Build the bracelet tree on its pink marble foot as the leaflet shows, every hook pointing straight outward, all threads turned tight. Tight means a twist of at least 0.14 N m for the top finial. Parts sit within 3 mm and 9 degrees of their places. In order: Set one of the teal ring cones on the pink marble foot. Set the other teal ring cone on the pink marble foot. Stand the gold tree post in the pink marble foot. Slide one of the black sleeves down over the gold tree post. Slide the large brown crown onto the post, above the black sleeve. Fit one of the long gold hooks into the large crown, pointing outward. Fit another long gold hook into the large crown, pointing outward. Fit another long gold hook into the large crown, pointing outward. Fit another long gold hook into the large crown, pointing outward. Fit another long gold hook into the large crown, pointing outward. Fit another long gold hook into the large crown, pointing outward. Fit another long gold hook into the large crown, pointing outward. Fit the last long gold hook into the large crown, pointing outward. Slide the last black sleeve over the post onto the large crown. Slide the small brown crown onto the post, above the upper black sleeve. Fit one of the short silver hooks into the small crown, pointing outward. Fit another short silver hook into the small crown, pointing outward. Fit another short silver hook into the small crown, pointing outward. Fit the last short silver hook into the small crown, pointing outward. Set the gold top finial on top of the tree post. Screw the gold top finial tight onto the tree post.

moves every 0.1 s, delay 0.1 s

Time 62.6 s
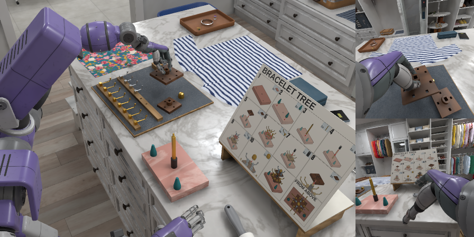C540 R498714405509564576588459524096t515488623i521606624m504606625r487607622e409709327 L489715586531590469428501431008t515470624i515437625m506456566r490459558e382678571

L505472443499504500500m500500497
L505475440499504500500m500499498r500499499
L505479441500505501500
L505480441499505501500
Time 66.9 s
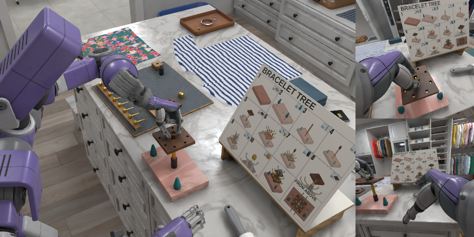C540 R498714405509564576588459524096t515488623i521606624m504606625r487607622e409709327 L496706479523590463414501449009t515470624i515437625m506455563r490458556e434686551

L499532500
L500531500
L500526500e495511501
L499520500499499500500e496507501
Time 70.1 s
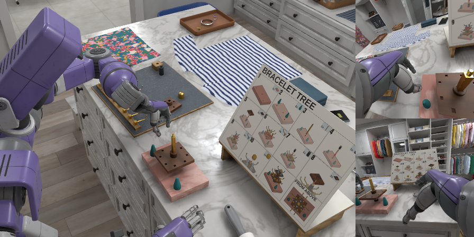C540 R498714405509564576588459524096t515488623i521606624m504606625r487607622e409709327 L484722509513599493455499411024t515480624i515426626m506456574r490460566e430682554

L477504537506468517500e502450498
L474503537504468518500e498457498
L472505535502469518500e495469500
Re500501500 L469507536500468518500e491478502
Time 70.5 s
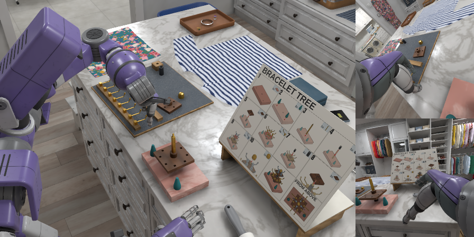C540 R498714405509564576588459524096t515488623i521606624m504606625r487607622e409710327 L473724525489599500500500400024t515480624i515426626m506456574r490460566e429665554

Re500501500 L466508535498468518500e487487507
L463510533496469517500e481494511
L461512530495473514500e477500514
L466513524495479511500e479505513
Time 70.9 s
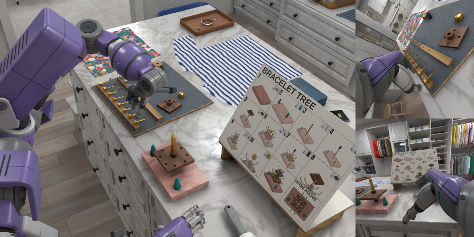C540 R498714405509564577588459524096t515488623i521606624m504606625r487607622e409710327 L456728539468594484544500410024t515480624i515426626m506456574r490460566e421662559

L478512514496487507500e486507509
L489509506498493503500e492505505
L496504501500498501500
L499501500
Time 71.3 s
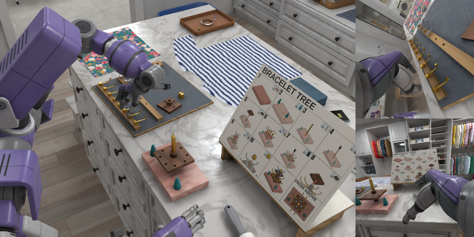C540 R498714405509564576588459524096t515488623i521606624m504606625r487607622e409710327 L450732542465591476556500417024t515480624i515426626m506456574r490460566e417664561

hold
hold
hold
L503504502t500495500i500506500
L507509503
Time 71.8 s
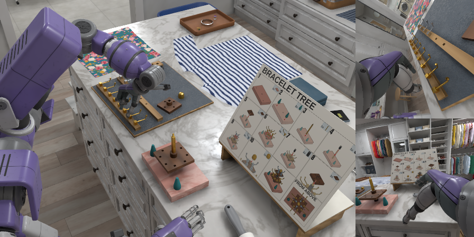C540 R498714405509564577588459524096t515488623i521606624m504606625r487607622e409710327 L450732543465591477555500417022t515479624i515427626m506456574r490460566e417664561

L508513504500501500500t500495500i500506500
L508514505t500496500i500505500
L506512504t500496500
L504509503i500505499
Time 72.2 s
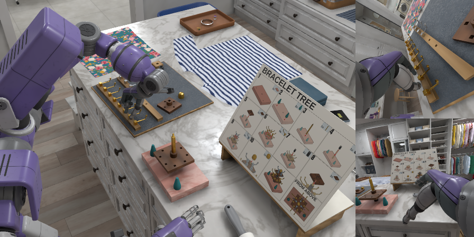C540 R498714405509564576588459524096t515488623i521606624m504606625r487607622e409710327 L453738544465591477555500416012t515473624i515434626m506456574r490460566e420666560

Lt501492498i501510497m500500498r500500498
L501501500t500499500i499500500m499500500r500500501
Li499496501m500500501r500500501
Lm500500501
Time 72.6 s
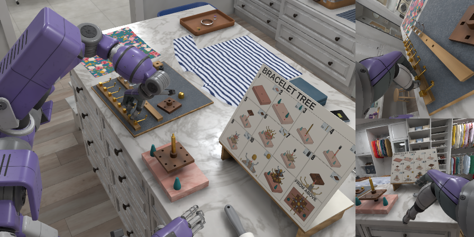C540 R498714405509564576588459524096t515488623i521606624m504606625r487607622e409710327 L454739545465591477555500416008t515470624i515437625m506456574r490460566e421667560

Lt499499500i500502500
Lt500495500i501505500
Li501505500
Lt500496500i500505500
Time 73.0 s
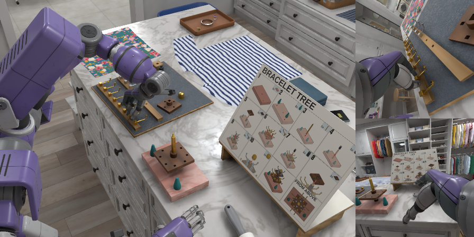C540 R498714405509564576588459524096t515488623i521606624m504606625r487607622e409710327 L454739545465591477555500416003t515467624i516440626m506456574r490460566e421667560

Lt500496500i500505500
Lt500500499i500502500
Lt500496499i501506498m500500499r500500499
Lt501491497i502510496m500500497r500500497
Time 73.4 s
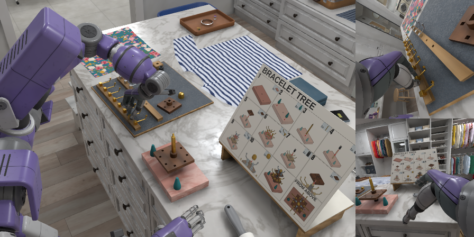C540 R498714405509564576588459524096t515488623i521606624m504606625r487607622e409710327 L454739545465591477555500416002t515466624i516442626m506456574r490460566e421667560

L500499500t501488497i502511496
L500490500500501500500m500500497r500500497
L502480497500503500500i502511496m500500497r500500497
L507469487500509500500m500500497r500500497e504482494
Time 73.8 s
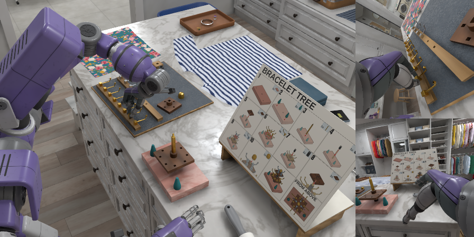C540 R498714405509564576588459524096t515488623i521606624m504606625r487607622e409710327 L454735544465591478553500415000t515465624i516443625m506456570r490460562e420665560

L514461476500516500500m500500497r500500497e512470486
L520459465501521499500e522466476
L525461456501526499500m500500497r500499497e526467470
L526465452500529499500e526471467
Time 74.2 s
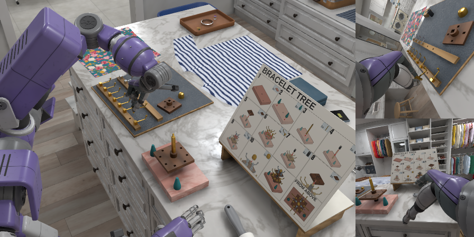C540 R498714405509564576588459524096t515488623i521606624m504606625r487607622e409710327 L462718530461591490525500403000t515465624i517443625m506456567r490459558e428652550

L527468450499531499500t502489496m500500497e524468461
L528472450499532498500i501511496m500500497r500499499e521469458
L528474449500533498500e518477461
L528476448499533498500e516484464
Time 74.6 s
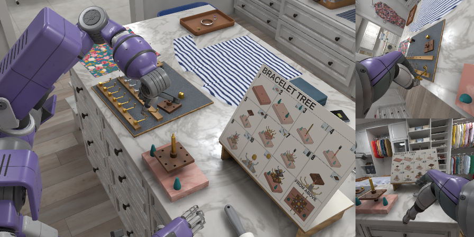C540 R498714405509564576588459524096t515488623i521606624m504606625r487607622e409710327 L474705509462592510476500403000t515465624i516443625m506456563r490458556e438639533

L529478447499533498500m500499499r500499499e514487465
L529480447499532498500e513490465
L530484446498530499500e512493466
L530489446498527499500e512497465
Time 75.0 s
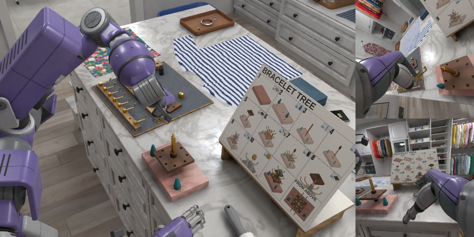C540 R498714405509564576588459524096t515488623i521606624m504606625r487607622e409710327 L487696485472593525433500425001t515465624i516443625m507455562r490457556e443634517

L529498449499524498500e513503467
L522520461499519499500e515513476
L514540475498512499500
L508551489498506499500
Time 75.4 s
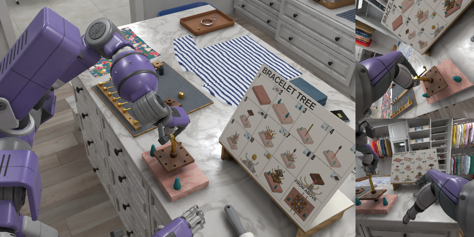C540 R498714405509564576588459524096t515488623i521606624m504606625r487607622e409710327 L496703468481593530415500447001t515465624i516443625m507455562r490457556e450639505

L503551498
L500537501
L499522501
L500510500
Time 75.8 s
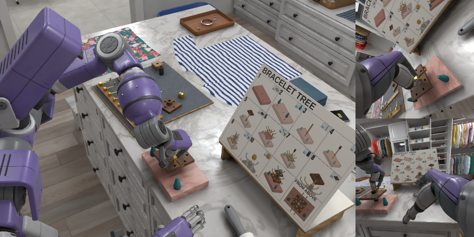C540 R498714405509564576588459524096t515488623i521606624m504606625r487607622e409710327 L497720467482594530414500449001t515465624i516443625m507455562r490457556e454648505

L500503500
hold
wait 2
L500500501
L501502502499500500500
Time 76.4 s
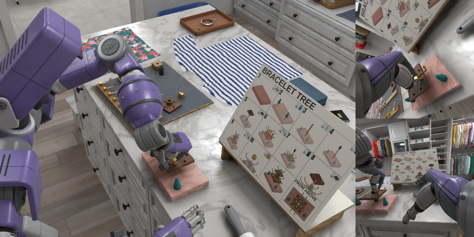C540 R498714405509564576588459524096t515488623i521606624m504606625r487607622e409710327 L497720467482594530414500449001t515465624i516443625m507455562r490457556e454649505

L501503502498500499500
L500504501
L500504500500500500500
L500503500
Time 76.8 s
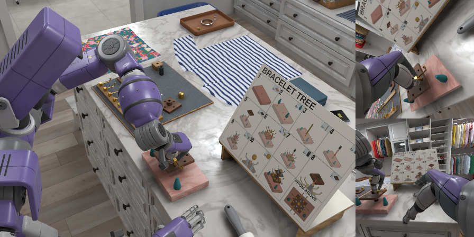C540 R498714405509564576588459524096t515488623i521606624m504606625r487607622e409710327 L497722468483594528414500449001t515465624i516443625m507455562r490457556e454649506

L500503500
L500504500
L501505500
L501505500
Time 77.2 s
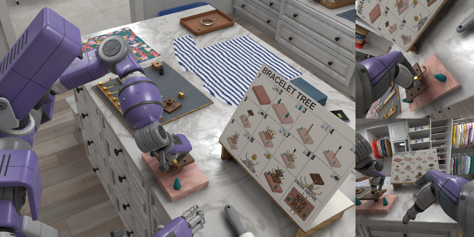C540 R498714405509564576588459524096t515488623i521606624m504606625r487607622e409710327 L497724468483594528414500449001t515465624i516443625m507455562r490457556e455650506

hold
L500501500
hold
hold
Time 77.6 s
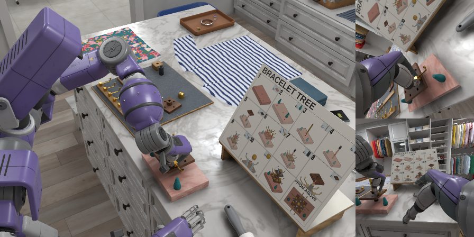C540 R498714405509564576588459524096t515488623i521606624m504606625r487607622e409710327 L498725468483594528414500449001t515465624i516443625m507455562r490457556e455651506

Lt501494498i501505498
Lt500499500i500501500
Lt500501500i500499500
Lt500502500i500499500
Lt500502500i500498500
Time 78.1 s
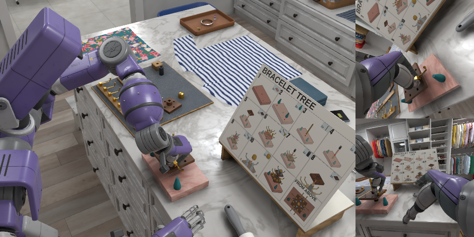C540 R498714405509564576588459524096t515488623i521606624m504606625r487607622e409710327 L498725468483594528414500449004t515467624i516441626m507455562r490457556e455651506

Lt500503500i499497500
Lt500504500i499495500m500501504r500501504
Lt500503500r500501505
Lm500501508r500501505
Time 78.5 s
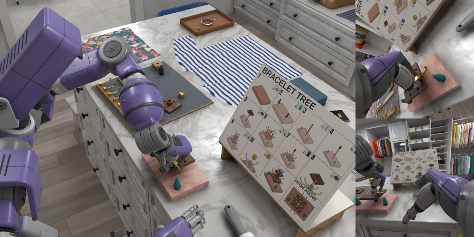C540 R498714405509564576588459524096t515488623i521606624m504606625r487607622e409710327 L498725468483594528414500449009t515471624i515436626m507456566r490458559e455651506

Lm500500505r500501505
Lm500500503r500501505
L500498500m500500502r500501504
L500493500
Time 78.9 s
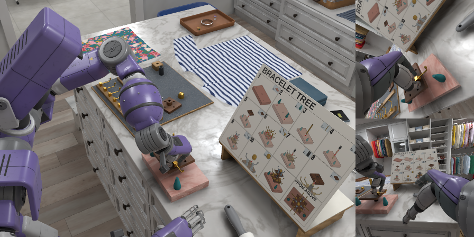C540 R498714405509564576588459524096t515488623i521606624m504606625r487607622e409710327 L498724468483594528414500449010t515471624i515435626m507456571r490459565e455651506

L500487500m500500502
L500475500m500500502
L500459500m499500502
L500447502500501500500e486473506
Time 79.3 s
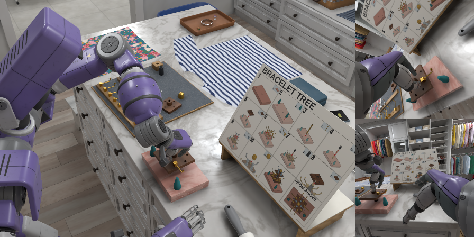C540 R498714405509564577588459524096t515488623i521606624m504606625r487607622e409710327 L498713468483594528414500449010t515471624i515435626m506457573r490460566e453646507

L500442507500502500500m500500501e483471508
L497453521499505499500e480477524
L491471542497509499500e473487550
L486488557496513499500e466498567
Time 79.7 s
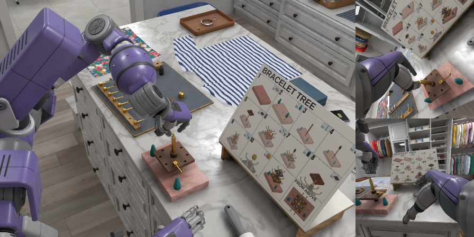C540 R498714405509564577588459524096t515488623i521606624m504606625r487607622e409710327 L496693477487595527410500456010t515471624i515435626m507457574r490460566e443636519

L482498562495515498500e458509574
L479504559495516498500e453521571
L477508558495517499500e448537569
L475508559494518499500
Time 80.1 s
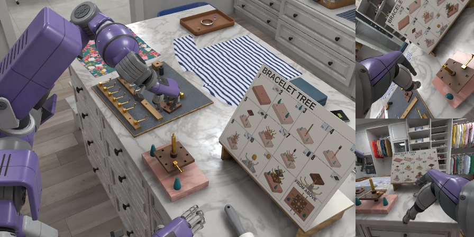C540 R498714405509564577588459524096t515488623i521606624m504606625r487607622e409710327 L488694503495597522402500480010t515471624i515435626m507457574r490460566e423645551

L474510559494518500500
L472512559494519500500
L472513557494520500500
L471514555493520501500
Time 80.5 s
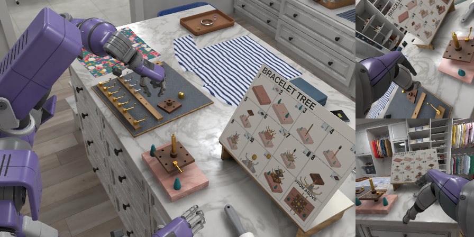C540 R498714405509564577588459524096t515488623i521606624m504606625r487607622e409710327 L477699528501599513400500509010t515471624i515435626m507457574r490460566e393665569

L470515556493521502500
L468516556494521502500
L468516553494521502500
L467518552494521503500e475517495
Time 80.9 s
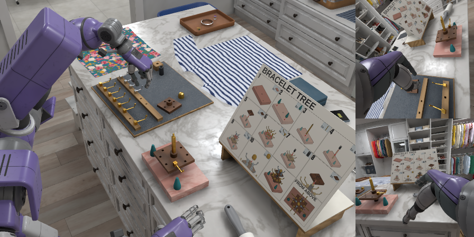C540 R498714405509564577588459524096t515488623i521606624m504606625r487607622e409710327 L463706551501600502408500539010t515471624i515435626m507457574r490460566e371678570

L466519551495521503500e486512497
L465520549496520503500e493508498
L464521548496519504500e498503499
L462522546496518505500e504499501
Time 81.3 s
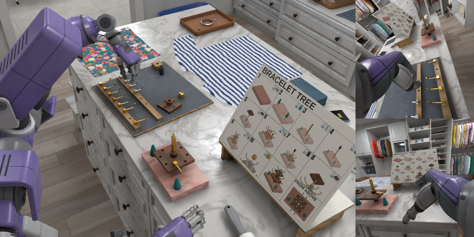C540 R498714405509564577588459524096t515488623i521606624m504606625r487607622e409710327 L448715573497600494423501564010t515471624i515435626m507457574r490460566e367683569

L461524543497517505500
L461526537498516504500
L462527530499514504500
L469525520499510504500
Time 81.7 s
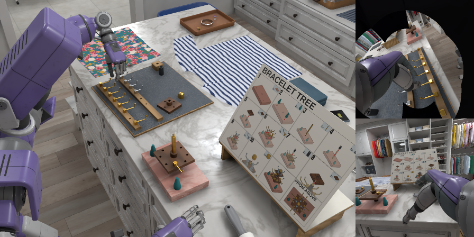C540 R498714405509564577588459524096t515488623i521606624m504606625r487607622e409710327 L431726589490599491439501579010t515471624i515435626m507457574r490460566e368682569

L480519510500507503500
L489512503
L496505500
hold
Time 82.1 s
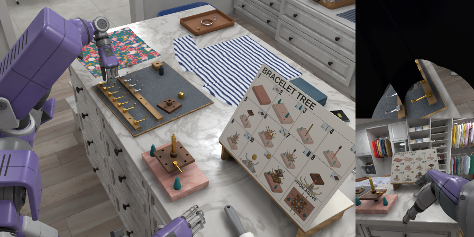C540 R498714405509564576588459524096t515488623i521606624m504606625r487607622e409710327 L425731592488599491444500583010t515471624i515435626m507457574r490460566e368682569

hold
hold
hold
L499505499
L497510498499501500500
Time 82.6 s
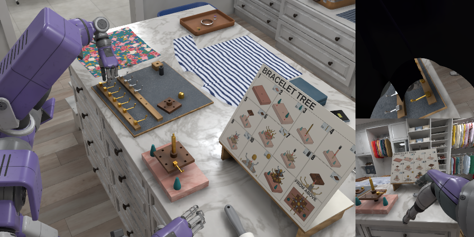C540 R498714405509564576588459524096t515488623i521606624m504606625r487607622e409710327 L425732592487599492444500583010t515471624i515435626m507457574r490460566e368682569

L495514497
L495515496
L495512497
L497508498
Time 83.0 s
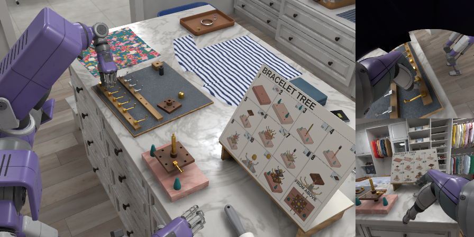C540 R498714405509564576588459524096t515488623i521606624m504606625r487607622e409710327 L423738591487599491445500583010t515471624i515435626m507457574r490460566e366683569

L499504499
hold
hold
Lt500498500i500504500
Lt500496500i501506500
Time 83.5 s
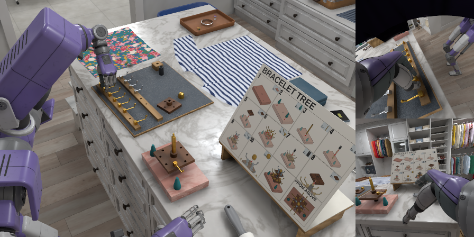C540 R498714405509564576588459524096t515488623i521606624m504606625r487607622e409710327 L423739590487599491445500583009t515471624i515436626m507457574r490460566e366683569

Lt500496500i501506500
Lt500496500i501506500
Lt500496500i501506500
Lt500499500i500501499
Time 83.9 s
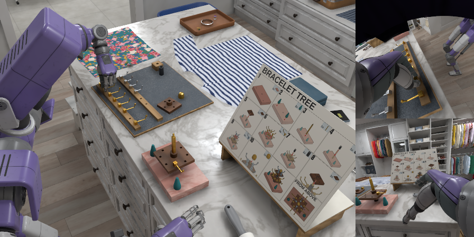C540 R498714405509564576588459524096t515488623i521606624m504606625r487607622e409710327 L423739590487599491445500583002t515467624i516442627m507457574r490460566e366683569

Lt500497499i501506498
Lt500493497i501510496m500500497r500500498
L500499500t501489496i502513495r500500497
L501492500m500500497r500500497
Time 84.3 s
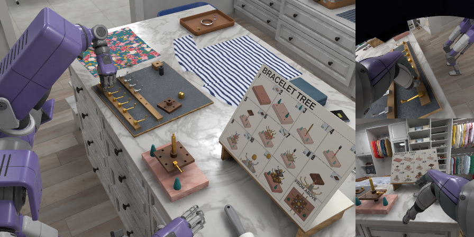C540 R498714405509564577588459524096t515488623i521606624m504606625r487607622e409710327 L423739590487599491445501583001t515466624i516444625m507457572r490460564e366683569

L504483500500498500500i502512496m500500497r500500497
L517476497500495500500m500500497r500500497
L531472492500491500500m500500497r500500497
L543472484501487499500
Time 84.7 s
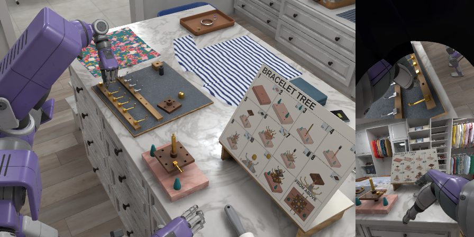C540 R498714405509564576588459524096t515488623i521606624m504606625r487607622e409710327 L430729589488599490439500579001t515466624i516444626m507456568r490460560e368682569

L547476477501484499500m500500497r500499497
L548480471501482499500
L547483467501481498500m500500497r500499498
L544485464501481498500
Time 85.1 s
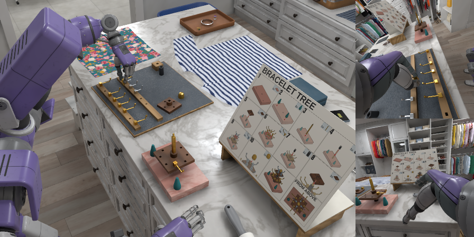C540 R498714405509564576588459524096t515488623i521606624m504606625r487607622e409710327 L450720576492599489420500561001t515466624i516444626m507456565r490458557e371679570

L542486461500480499500m500499498r500499499
L541488456501478499500
L538490454501478498500
L536490451501478498500
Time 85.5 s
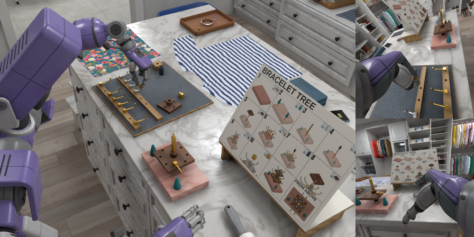C540 R498714405509564576588459524096t515488623i521606624m504606625r487607622e409710327 L468715558496599489406500533001t515466624i516444626m507455563r490458556e375677570

L533492450501478499500
Re500500500 L530493447502477499500e529484500
L526494446502477499500
L523494444501478499500
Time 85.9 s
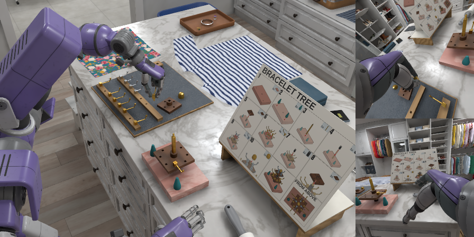C540 R498714405509564576588459524096t515488623i521606624m504606625r487607622e409710327 L481711535501600492400501500001t515466624i516444626m507455563r490458556e388670570

L519499444500479500500
L517500442501479499500e558472482
L513501440501480499500e561469474
L508504441500482500500e560473467
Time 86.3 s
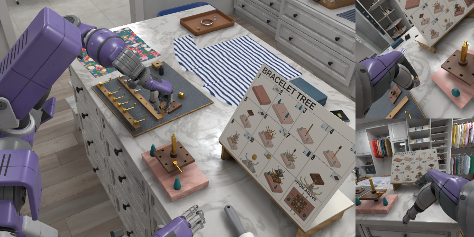C540 R498714405509564576588459524096t515488623i521606624m504606625r487607622e409710327 L488711510504600494404502471001t515466624i516444626m507455563r490458556e412658562

L504507442500483500500
L498513447501486500500
L494517457501489500500
L494517473500493500500
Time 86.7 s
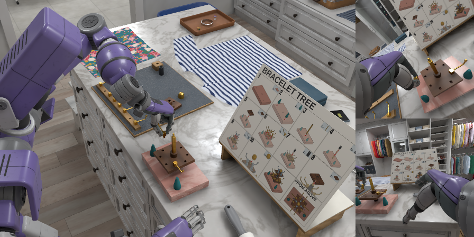C540 R498714405509564576588459524096t515488623i521606624m504606625r487607622e409710327 L487716488504600497413502451001t515466624i516444626m507455563r490458556e435653546

L496513489499496500500e511501490
L498508498
hold
hold
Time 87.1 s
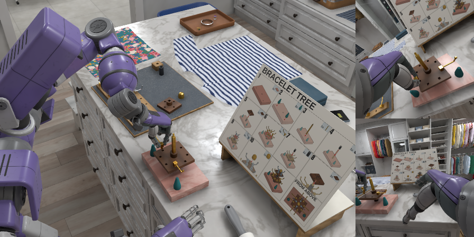C540 R498714405509564576588459524096t515488623i521606624m504606625r487607622e409710327 L486720485505600496414502448001t515466624i516444626m507455563r490458556e438653543

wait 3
L501501500500499501500
L503502500500498503500
L504502500500498503500
L503502500500499503500
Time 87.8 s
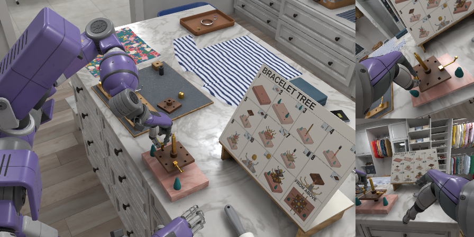C540 R498714405509564576588459524096t515488623i521606624m504606625r487607622e409710327 L487720485502600496415500447001t515466624i516444626m507455563r490458556e439654542

L501503500
L500503500
L500504500
L500504500
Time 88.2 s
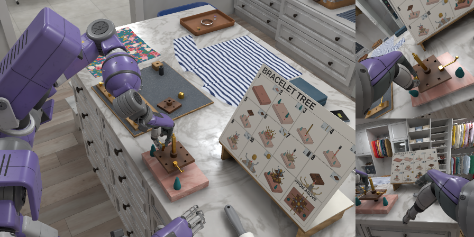C540 R498714405509564576588459524096t515488623i521606624m504606625r487607622e409710327 L488722485500600496416498446001t515466624i516444626m507455563r490458556e439655541

L500504501499500500500
L500504501
L500505501499501500500
L500505501499501500500
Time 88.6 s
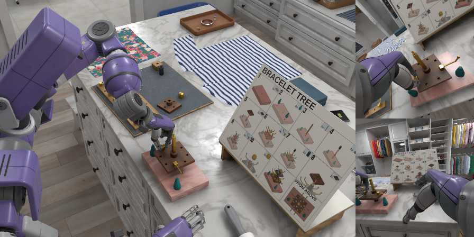C540 R498714405509564576588459524096t515488623i521606624m504606625r487607622e409710327 L488724485500600495416497446001t515466624i516444626m507455563r490458556e439656542

L500503501
hold
hold
Lt502491498i502509497m500500499r500499500
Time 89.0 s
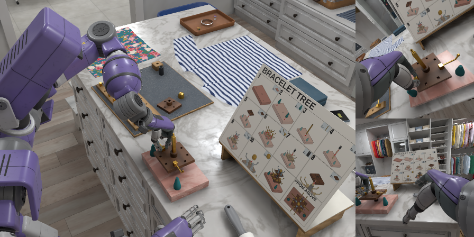C540 R498714405509564576588459524096t515488623i521606624m504606625r487607622e409710327 L488725485500600494415497447001t515466624i516444626m507455563r490458556e439656543

Lt501496499i501504499
Lt500501500i499500500m500500501r500501500
Li499499500m500500501r500501500
Lt500501500i500498500
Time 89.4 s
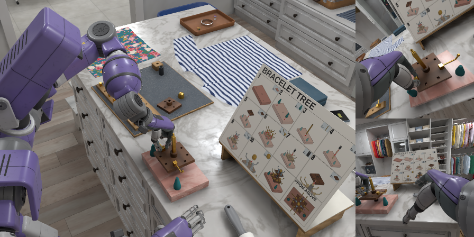C540 R498714405509564576588459524096t515488623i521606624m504606625r487607622e409710327 L488725485500600494415497447004t515468624i516443626m507455563r490458556e439656543

Lt500502500i500498500
Lt500504500i499495500
Lt500504500i499494499m500502503r500501505
Lt500502500m500501503r500502506
